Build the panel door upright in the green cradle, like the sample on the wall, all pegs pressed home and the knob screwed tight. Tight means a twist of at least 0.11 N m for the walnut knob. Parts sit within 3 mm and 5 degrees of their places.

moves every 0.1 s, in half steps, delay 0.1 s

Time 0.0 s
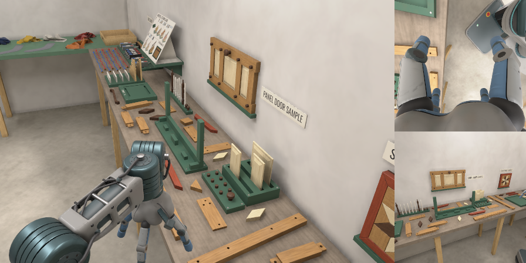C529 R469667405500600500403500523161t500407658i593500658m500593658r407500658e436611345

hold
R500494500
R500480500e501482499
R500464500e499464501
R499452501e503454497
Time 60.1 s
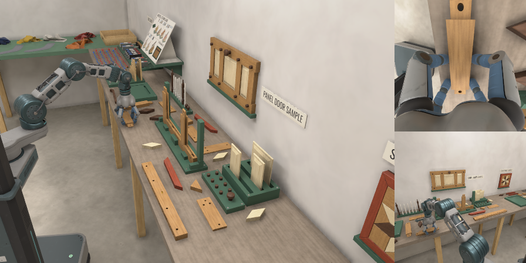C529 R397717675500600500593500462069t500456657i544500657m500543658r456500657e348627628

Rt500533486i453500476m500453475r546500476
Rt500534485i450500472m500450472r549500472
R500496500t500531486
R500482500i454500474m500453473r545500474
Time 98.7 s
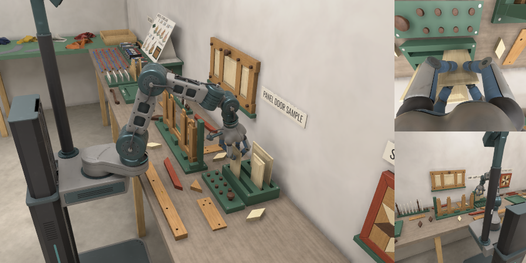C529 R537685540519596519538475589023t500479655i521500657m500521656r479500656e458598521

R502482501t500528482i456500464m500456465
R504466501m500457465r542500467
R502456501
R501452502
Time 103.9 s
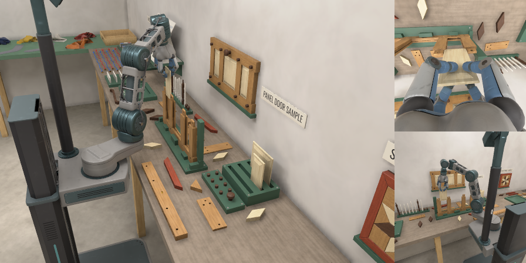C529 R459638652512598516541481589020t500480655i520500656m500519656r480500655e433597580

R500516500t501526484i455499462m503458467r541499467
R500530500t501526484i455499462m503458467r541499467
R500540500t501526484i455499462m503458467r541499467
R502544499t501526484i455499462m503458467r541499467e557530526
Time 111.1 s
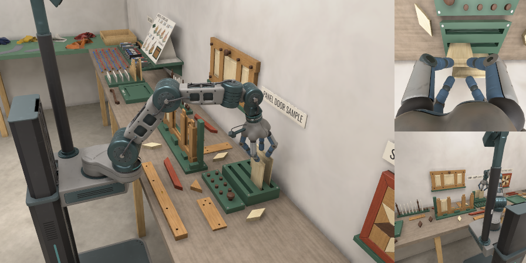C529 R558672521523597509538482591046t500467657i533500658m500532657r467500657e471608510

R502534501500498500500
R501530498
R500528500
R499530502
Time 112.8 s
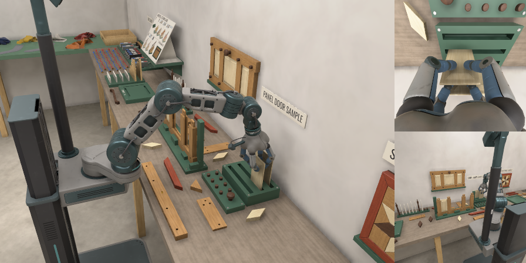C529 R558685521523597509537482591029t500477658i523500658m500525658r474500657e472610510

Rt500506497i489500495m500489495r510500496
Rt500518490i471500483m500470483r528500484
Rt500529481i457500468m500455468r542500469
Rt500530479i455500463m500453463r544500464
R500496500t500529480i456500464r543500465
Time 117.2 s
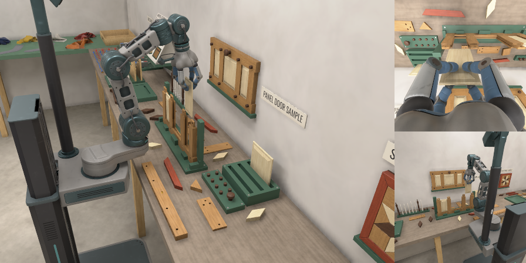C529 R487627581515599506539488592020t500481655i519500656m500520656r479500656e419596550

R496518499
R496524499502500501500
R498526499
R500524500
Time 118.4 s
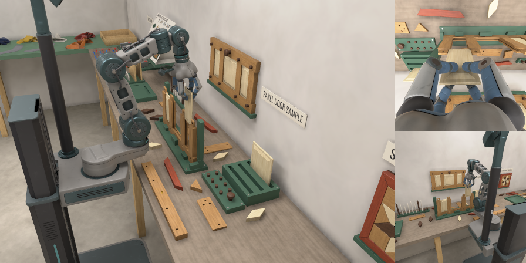C529 R487638581515599507539487591020t500481655i519500656m500520656r479500656e415597547

hold
R500516500
R500534500t500527483i456500463m501456464
R500552500m501456464
R501566498m501456464e515506444
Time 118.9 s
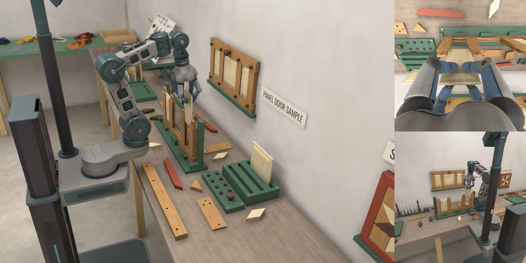C529 R487643581515599507539487591020t500481655i519500656m500520656r479500656e415597546

R501574498m501456464e516504442
R499576498m501456464
R497574503m501456464
R498570501m501456464
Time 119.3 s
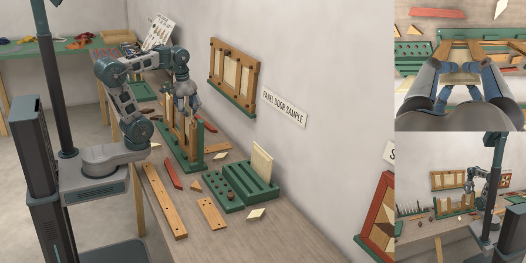C529 R487660581515599507539488591020t500481655i519500656m500520656r479500656e417598537

R501554498m501456464
R500538500m501456464
R500528500m501456464
R500522500m502456464
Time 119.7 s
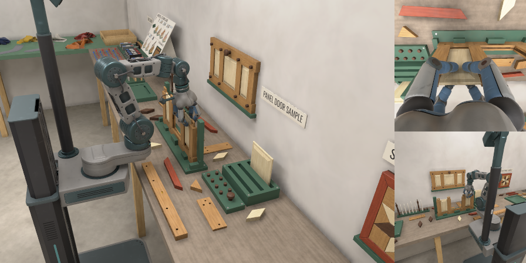C529 R487671581515599507539488591020t500481655i519500656m500520656r479500656e417598537

R501520498m502456464
R500518500m502456464
R498512499m502456464
R498504499m502456463
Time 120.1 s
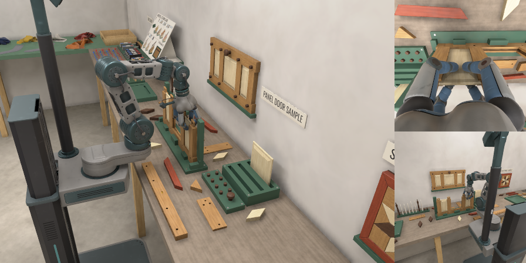C529 R487675581515599507539487591020t500481655i519500656m500520656r479500655e418598537

Rm502456464
Rm502456464
R500502500t500521488i464500475m501464475r534500477
R500486500t500507497i487500494m501487494r513500494
R500466500t500499500i501500500m500501500r499500500
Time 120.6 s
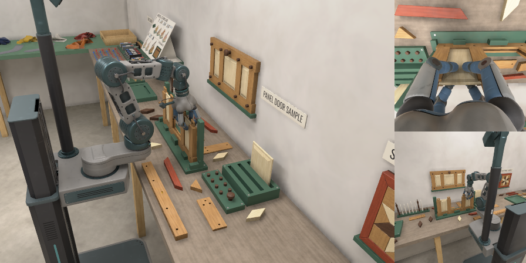C529 R487674581515599507539488591021t500481655i519500656m500520656r479500656e418598537

R500450500t500497500i503500500m500503500r497500500
R502442501t500495500i505500500m500504500r495500500
R507434498502502501500t500490500i511500499m500509499r490500500
R517430490502506501500t500488501i512500500m500510500r489500501
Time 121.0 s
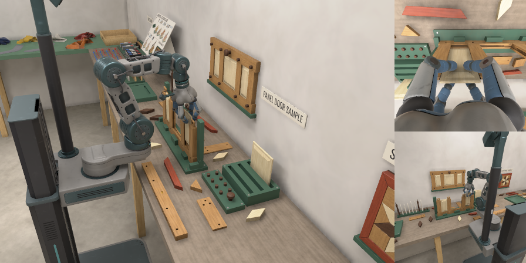C529 R487663581515599508539487591030t500476656i524500657m500525657r474500656e417598537

R542430474500508500500t500492501i508500500m500507500r494500501
R571434461499508502500t500497501i503500501m500503501
R595458449499508504500
R608486438497508503500
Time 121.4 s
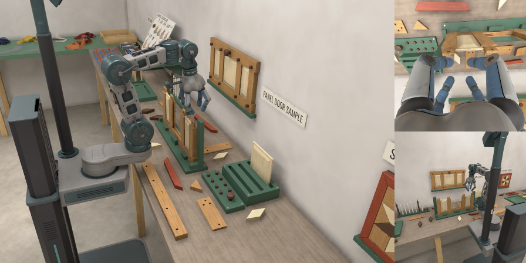C529 R498649575514599507544487589047t500467657i533500657m500533657r467500657e423596538

R613506436i499500500
R611518435499502502500
R610526431
R610532431502500499500
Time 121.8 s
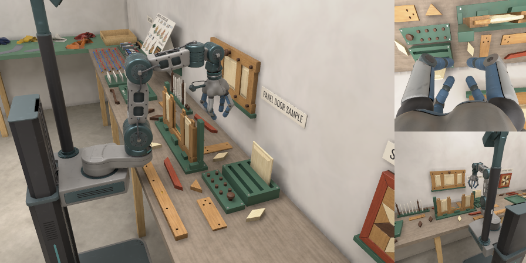C529 R521650561512599505547490588047t500467657i533500657m500533657r467500657e443595538

R607534434504498495500
R604538431504496493500
R604542431505494489500
R600544436508492488500
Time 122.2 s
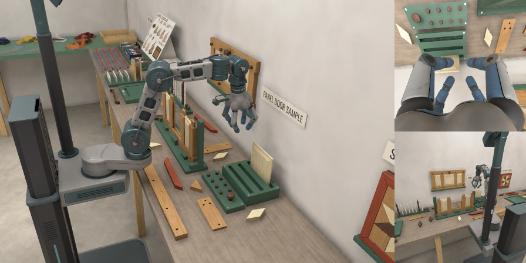C529 R544658547514599508544487589047t500467657i533500657m500533657r467500657e463599533

R590548446508492488500
R576550459507494489500
R551548481504496493500
R530540496
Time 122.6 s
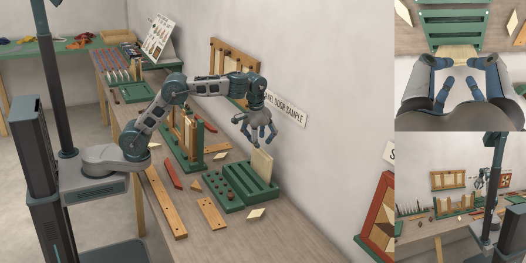C529 R562668537520597513538480590047t500467657i533500657m500533657r467500657e477608525

R514524504
hold
hold
hold
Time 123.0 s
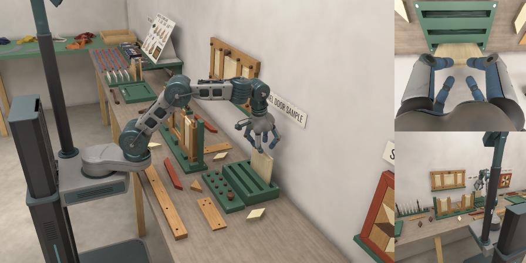C529 R564673537521597514538479590047t500467657i533500657m500533657r467500657e480610525

R500500500
R500502500
R500514500
R500526500
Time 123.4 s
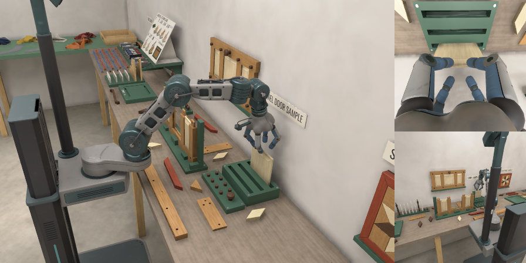C529 R564673537521597514538479590047t500467657i533500657m500533657r467500657e480610525

R502530501
R500528500
R500528500
R500528500
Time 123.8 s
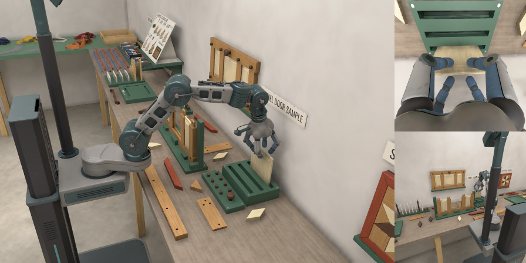C529 R564679537521597514538479590047t500467657i533500657m500533657r467500657e480610526

R500530500
R500526500
R500516500
hold
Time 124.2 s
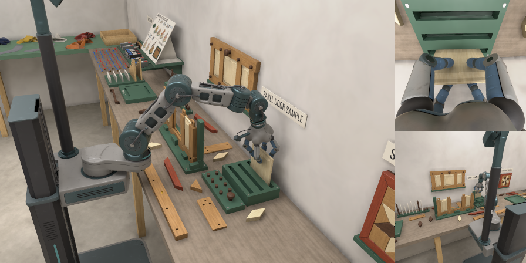C529 R565685537521597514538479590047t500467657i533500657m500533657r467500657e480610526

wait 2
Rt500504500i495500500m500495500r504500500
hold
Rt500504500i495500500m500495500r504500500
Rt500504500i495500500m500495500r504500500
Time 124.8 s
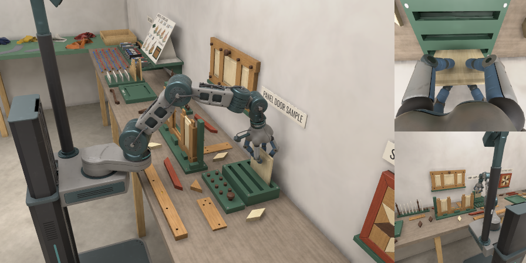C529 R564685537521597514538479590040t500470657i529500657m500529657r470500657e480610526

Rt500504500i495500500m500495500r504500500
Rt500504500i495500500m500495500r504500500
Rt500504500i495500500m500495500r504500500
Rt500504500i499500500m500499500r504500500
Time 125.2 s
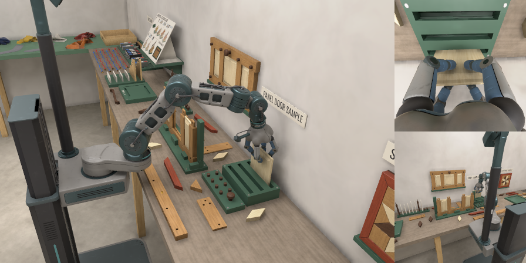C529 R564685537521597514538479590030t500475657i524500658m500524658r475500657e480610526

Rt500504500r504500500
Rt500505497i489500495m500489495r509500496
Rt500517491i470500483m500469483r527500485
Rt500528482i456500468m500455467r542500469
R500490500t500529480i454500463m500454462r544500464
R500474500t500528481m500455463r543500465
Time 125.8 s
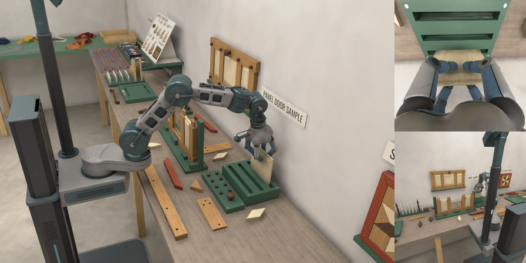C529 R564686537521597514538479590022t500480655i520500656m500521657r479500656e480610526

R502460501
R502452501t500527482r542500466
R501450502
R497446503499500498500
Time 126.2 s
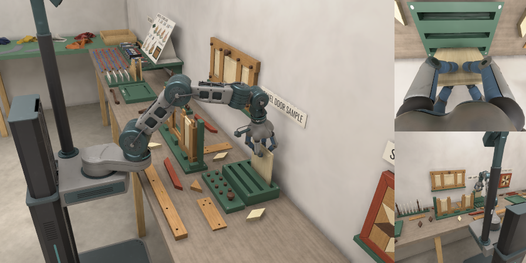C529 R564679537520597513538479590020t500481655i520500656m500520656r479500656e480610526

R488438513494498498500
R474424526490496499500
R460416541487492501500
R446416554487488503500
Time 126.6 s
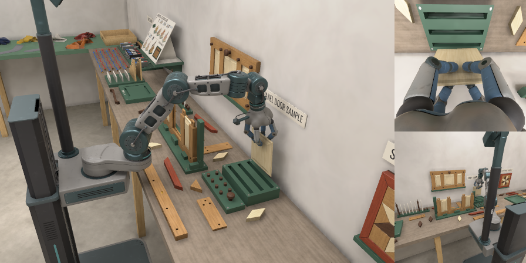C529 R562666540521597510536483592020t500481655i520500656m500520656r480500656e477608529

R434424565488484505500
R424432572490482506500
R419440575493484504500e436472574
R415448574495490505500e430476582
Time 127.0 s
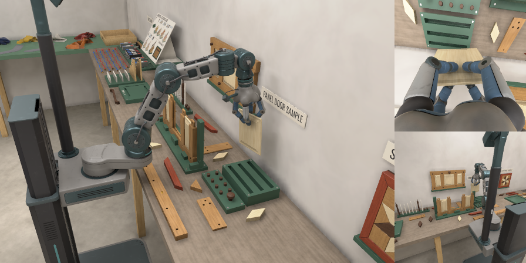C529 R548650553518598504526491596020t500481655i520500656m500520656r480500656e467602538

R412452578498498506500e432482573
R413454574501504504500e434486559
R412456571501508502500e433488546
R408458572501508502500
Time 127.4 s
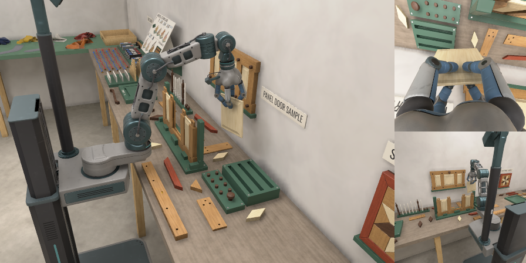C529 R530639569516599503524493597020t500481655i520500656m500520656r480500656e452597553

R406460570501508502500t500526483i455501463r542501466
R407464568502508501500
R405466567504506501500
R402466569504504501500
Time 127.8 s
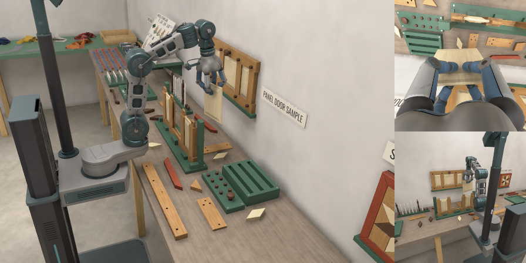C529 R510631584516599504530492595020t500481655i520500656m500520656r480500656e438595559

R403468565506504502500
R401474564506504502500
R400480564506504502500
R400486564505506504500
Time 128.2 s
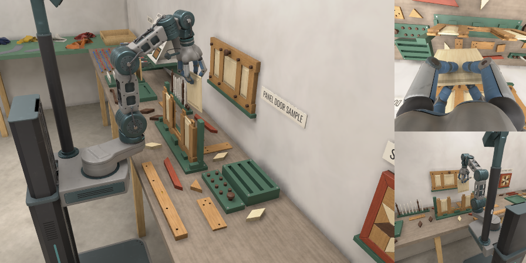C529 R489625598516598507533488594020t500481655i520500656m500520656r480500656e424595562

R414496564507506506500e453502514
R436510559507506506500e467500516
R470516548503506503500e486500513
R506516531e509498513
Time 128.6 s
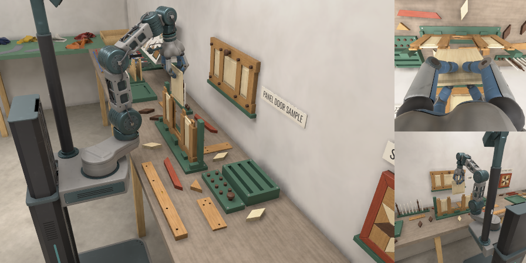C529 R471624612514598510538485591020t500481655i520500656m500520656r480500656e414595564

R523512515e518498509
R515504504e512500503
R504498501502500501500e504500501
hold
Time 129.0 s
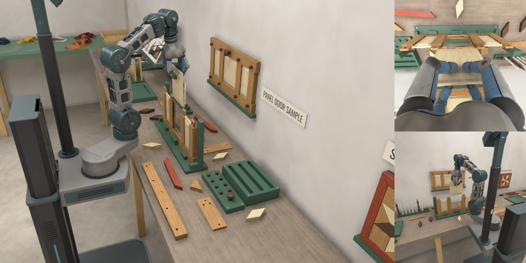C529 R473627616513599510539485591020t500481655i520500656m500520656r480500656e415595566

Rt500526484i455501463m501456464r542501466
hold
R499502498i455501462m501456463r542501466
R499512498502500501500i455501462m501456463r542501466
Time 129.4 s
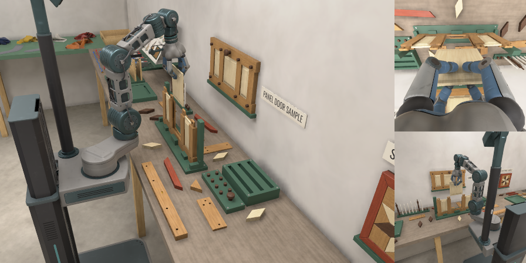C529 R473627616513599511539485591020t500481655i520500656m500520656r480500656e415595566

R500520500i455501463m501456464r542501466
R500524500i455501463m501456464r542501466
R500524500i455501463m501456464r542501466
R500524500i455501463m501456464r542501466
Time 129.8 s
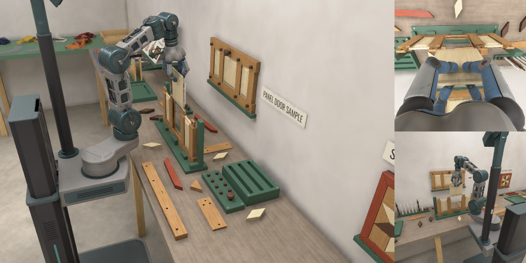C529 R473631616513598512539484591020t500481655i520500656m500520656r480500656e414595565

R501520498i455501463m501456464r542501466
R499516498i455501463m501456464r542501466
R500512500i455501463m502456464r542501466
R500512500t500525485i455501463m502456464r542502466
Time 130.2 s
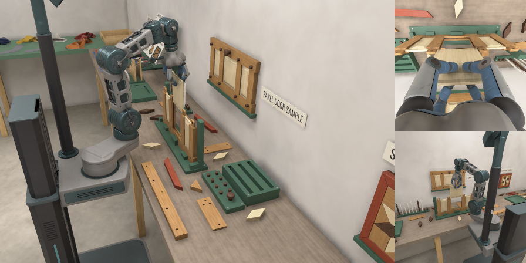C529 R473636616513598512539484591020t500481655i520500656m500520656r480500656e413595563

R500510500i455501463m502456464r542502466
Ri455502463m502456464r542502466
Ri455502463m502456464r542502466
Ri455502463m502456464r542502466
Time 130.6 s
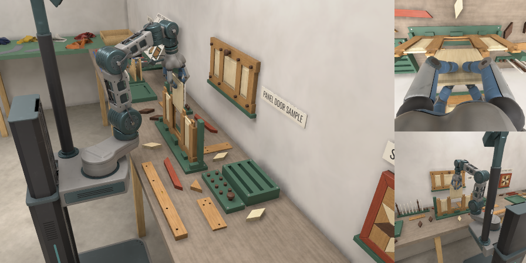C529 R473638616513598512539484591020t500481655i520500656m500520656r480500656e413595563

Ri455502463m502456464r542502466
Ri455502463m502456464r542502466
R501500498i455502463m502456464r542502466
R501514498i455502463m502456464r542502466
R500530500i455502462m502456463r542502466e521504468
R500550500i455502462m502456463r542502466e536504452
R501566496499500502500i455502462m502456463r542502466e526504457
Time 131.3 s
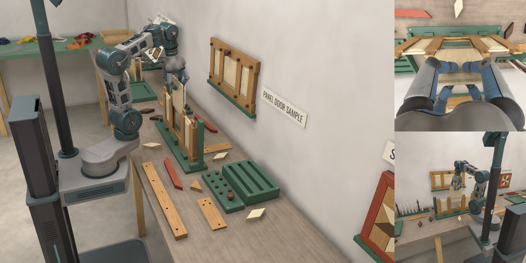C529 R473642617513598512539484591020t500481655i520500656m500520656r480500656e414595560

R501574498i455502462m502456463r542502466e512502472
R498576501i455502462m502456463r542502466
R498574499i455502462m502456463r542502466
R500568500i455502462m502456463r542502466
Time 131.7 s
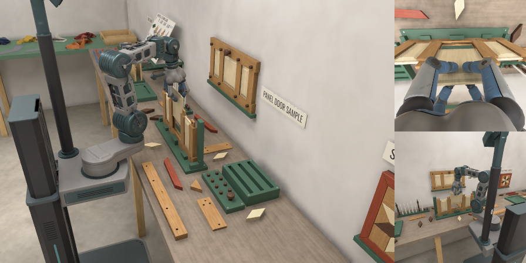C529 R473658616512599511539485591020t500481655i520500656m500520656r480500656e418596554

R500554500i455502462m502456463r542502466
R500538500i455502462m502456463r542502466
R500526500i455502462m502456463r542502466
R501520498i455502462m502456463r542502466
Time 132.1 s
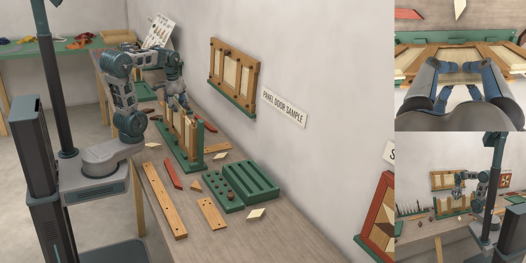C529 R473670616512599512539485591020t500481655i520500656m500520656r480500656e419595554

R499520498i455502462m502456463r542502466
R498518499i455502462m502456463r542502466
R500510500i455502462m502456463r542502466
Ri455502462m502456463r542502466
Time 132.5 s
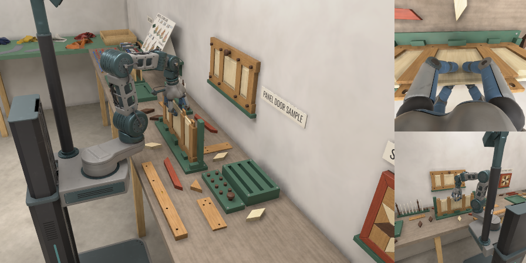C529 R473675616512599512539484591020t500481655i520500656m500520656r480500655e419595555

Ri455502462m502456463r542502466
R500504500i455502462m502456463r542502466
R500506500t500519490i463502474m502464475r534502477
Rt500507497i486501493m501487493r513501494
Rt500499500i501500500m500501500r499500500
Rt500497500i503500500m500503500r497500500
Rt500495500i505500500m500504500r495500500
Rt500489501i511500500m500510500r491500500
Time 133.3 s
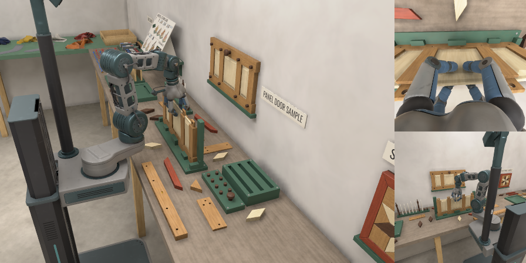C529 R473675616512599512539484591025t500479655i522500657m500523657r477500656e420595555

Rt500488502i512500500m500511500r490500501
Rt500493502i509500501m500508501r493500501
R500496500i503500500m500503500r497500501
R500482500i499500501
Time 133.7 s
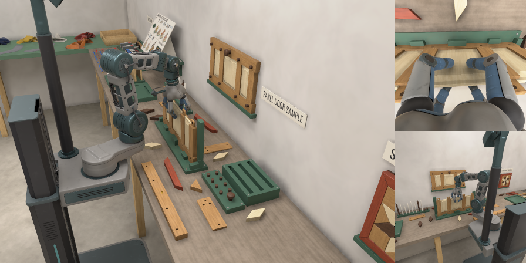C529 R473675616512599512539484591047t500467657i533500657m500533657r468500657e420595555

R500464500i499500500m500499500
R500450500
R500444500
R505440497
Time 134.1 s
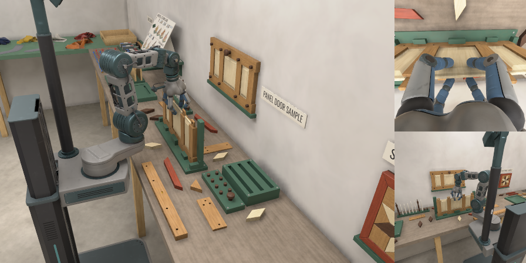C529 R473669616512599512539484591047t500467657i533500657m500533657r467500657e419595554

R514434494498498499500
R541430486495498503500
R567432477492500506500
R594454466489502509500
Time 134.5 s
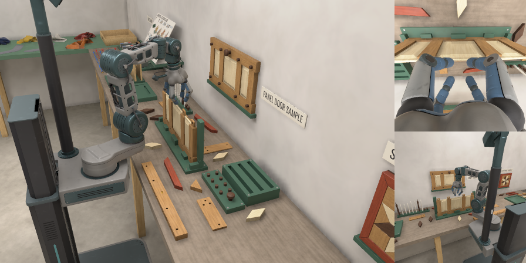C529 R477654615512599511538486591046t500467657i533500657m500532657r467500657e421595555

R609478459489506511500
R608498461491510510500e593506525
R595508464496510507500e590512504
R571510470499504504500e569512496
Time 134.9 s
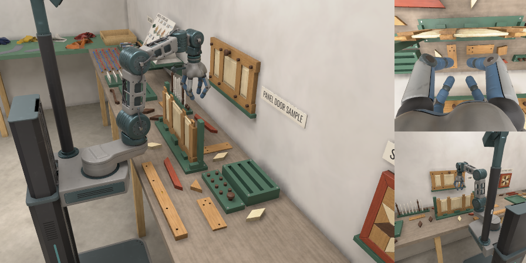C529 R498648607504600503543495590046t500467657i533500657m500532657r467500657e438595562

R549506480499500502500e544510498
R523504492
R507504496
hold
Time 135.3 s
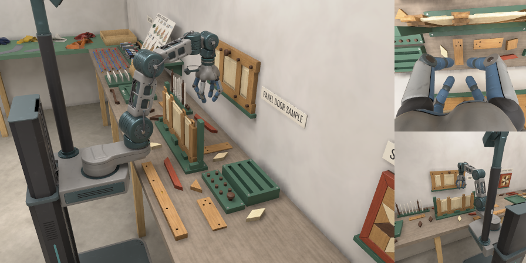C529 R509649603501600502544498590046t500467657i533500657m500532657r467500657e449597562

hold
hold
B495500498
B485500494
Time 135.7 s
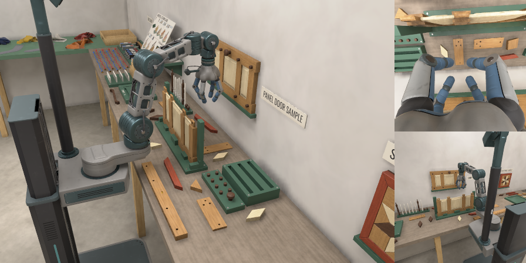C529 R509649603502600502544497590046t500467657i533500657m500532657r467500657e449597562

B474500489
B464500485
B455501481
B448501477
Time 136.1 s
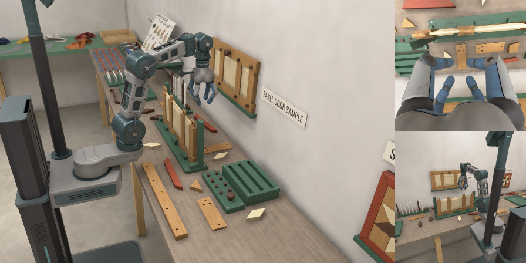C529 R501649595502600502547497588046t500467657i533500657m500532657r467500657e439597556

R499498496 B443501476
B439501475
B436502473
B435502472
